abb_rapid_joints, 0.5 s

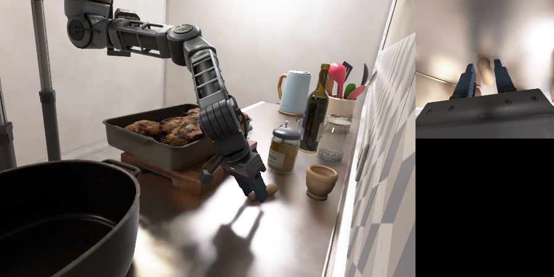R joints 37 91 118 60 107 76 50, 739 -590 21, 53 8 -85, -38 91 -15, 36. Torso joints 379. Camera 447 -1121 360, 27 90 -33, 96 -26 8
MoveAbsJ [37.4,90.6,117.9,59.8,107.0,76.3,50.5], vmax, fine, tool0;
g_MoveTo 36.2;
Set_torso [379.5];

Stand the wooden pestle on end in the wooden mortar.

MoveAbsJ [41.7,90.2,121.9,57.9,110.8,80.1,46.3], vmax, fine, tool0;
